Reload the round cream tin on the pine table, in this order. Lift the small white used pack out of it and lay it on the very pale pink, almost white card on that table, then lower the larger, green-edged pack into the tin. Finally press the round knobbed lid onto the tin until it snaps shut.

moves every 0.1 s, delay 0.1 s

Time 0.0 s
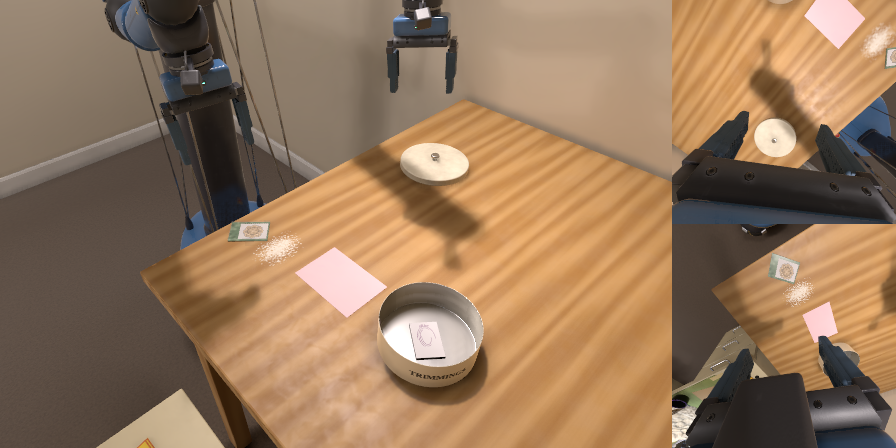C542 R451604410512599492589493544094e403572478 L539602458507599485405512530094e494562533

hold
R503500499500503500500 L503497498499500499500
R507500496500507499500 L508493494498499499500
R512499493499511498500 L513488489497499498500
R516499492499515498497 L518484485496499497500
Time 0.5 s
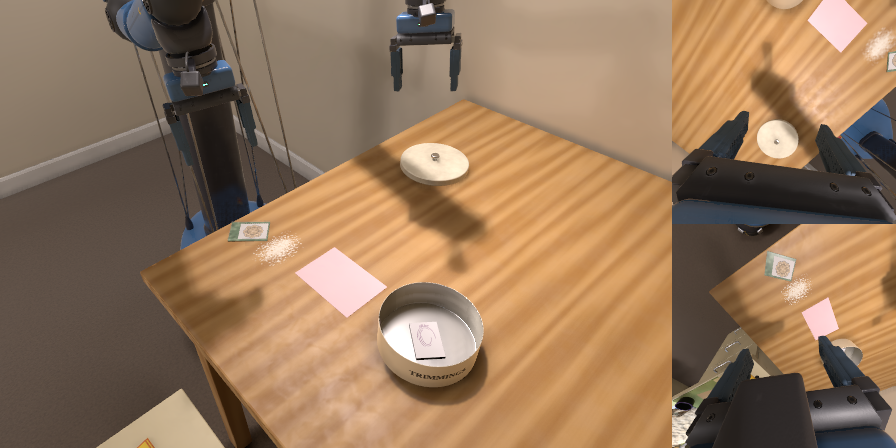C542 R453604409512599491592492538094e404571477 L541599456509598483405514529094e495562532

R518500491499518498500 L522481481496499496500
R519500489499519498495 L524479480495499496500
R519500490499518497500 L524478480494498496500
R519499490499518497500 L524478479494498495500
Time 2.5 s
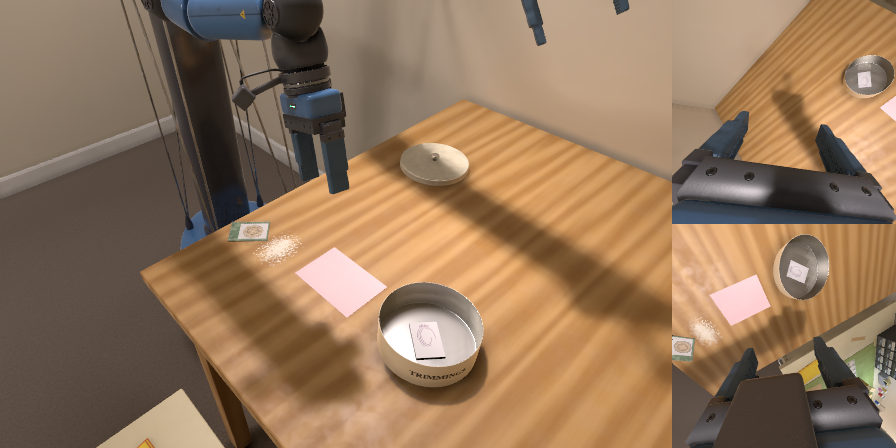C542 R495604386514594469547466418081e429557460 L586560418535581453411545510094e518527508

R518499491500518493500 L500500500
R518499490500518493495
R519499490499517493500
R519499490499517493500
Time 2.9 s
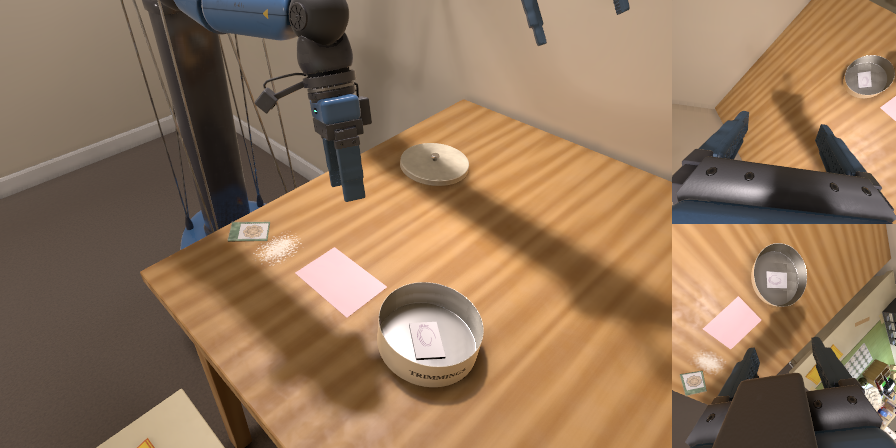C542 R504604381515592464519462410076e435551457 L586560418535581453411545510094e518527508

R519499490500517492500
R519499491500517492497
R518499491500516492500
R517498490500516492500
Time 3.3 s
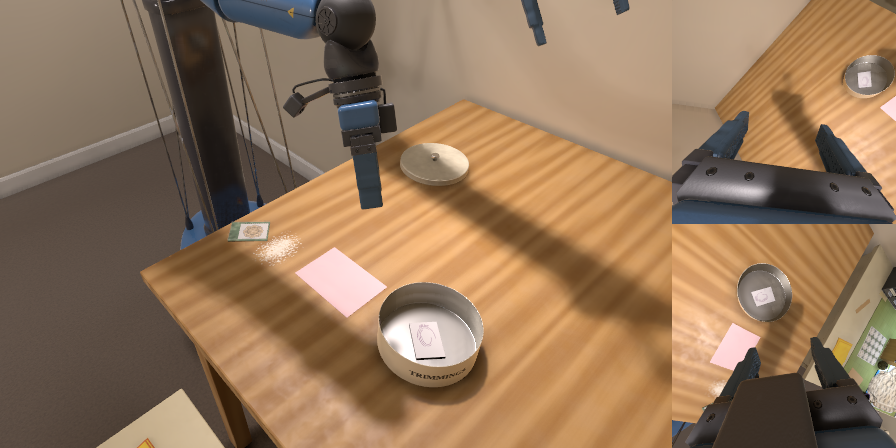C542 R512603377515590460490461409073e442543453 L586560418535581453411545510094e518527508

R515499492500514493500
R511499494499510495500
R506499497500505497500
R503499499500502499500
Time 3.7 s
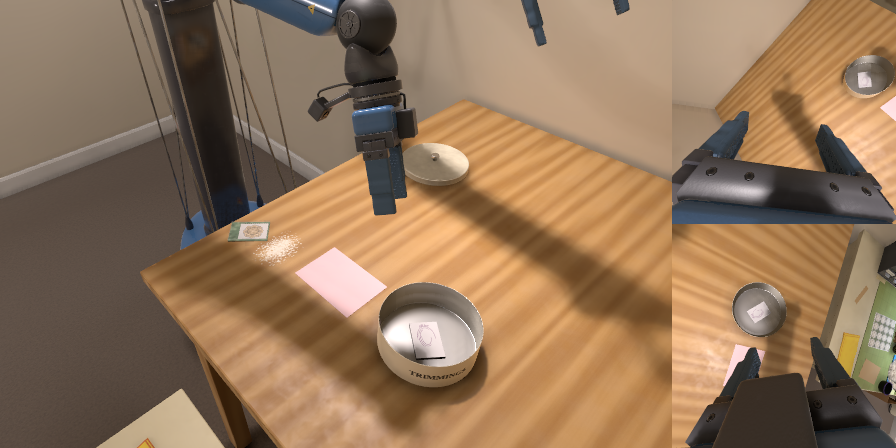C542 R518603373516589456470462412073e449533449 L586560418535581453411544510094e518527508

R500499500
hold
R499500501
L500499500
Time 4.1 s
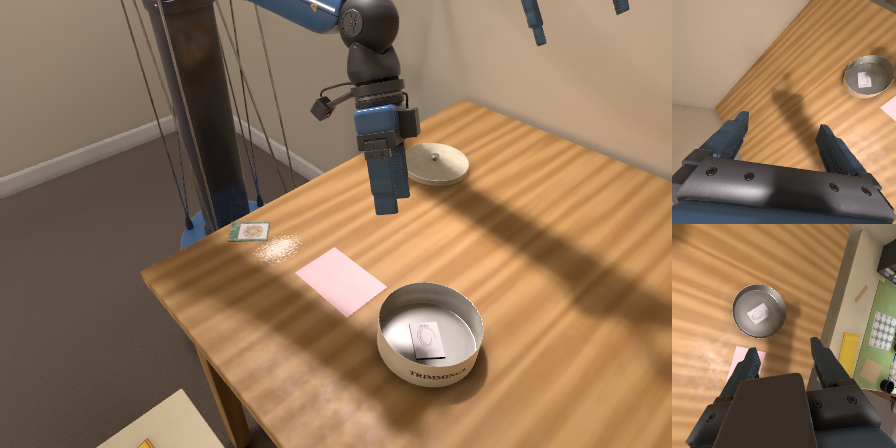C542 R519603373516589456469462413073e450531449 L586560418535581453411544510094e518527508

hold
Re498507501 Le500503500
hold
Re497512502 Le500505499
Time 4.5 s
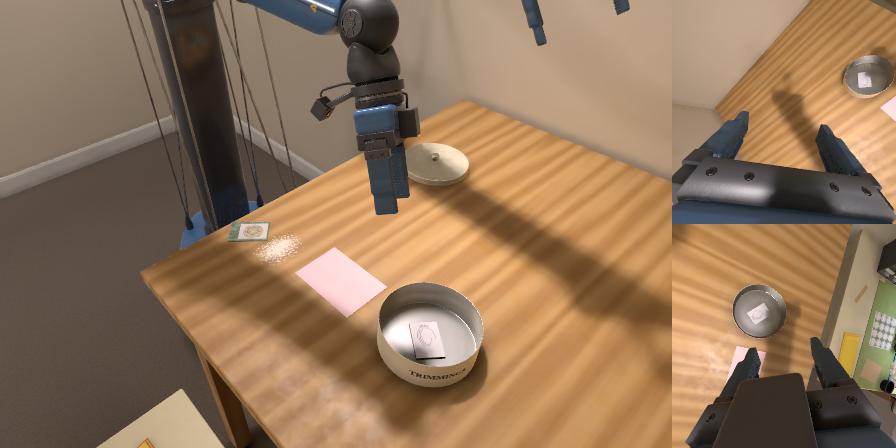C542 R518603373516589456469462413073e450532449 L586560418535581453411544510094e518528508

R500498500e497513502 L500498500
Re497514502 Le501507499
Re498514501 Le501507499
Re498515501 Le501508499
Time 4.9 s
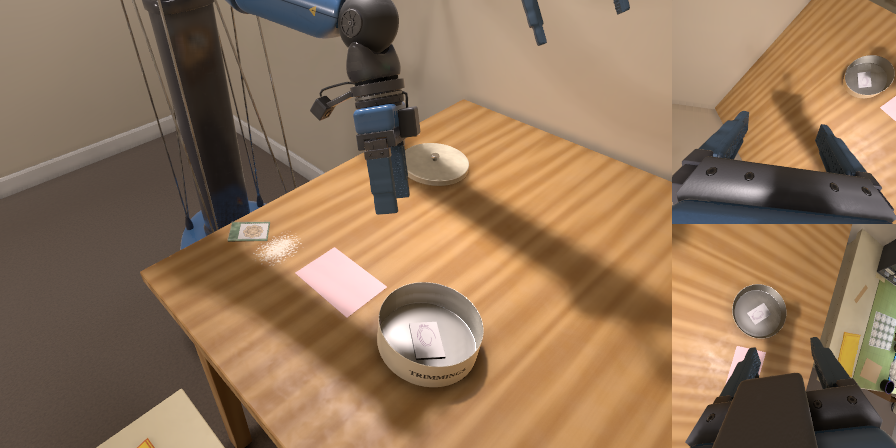C542 R518603373516589456469462413073e449537450 L586560418535581453411544510094e518530508

Re498515501 Le501508498
R500499500e498516501 Le501509498
Re499517501 Le501510498
Re499518501 Le501510498
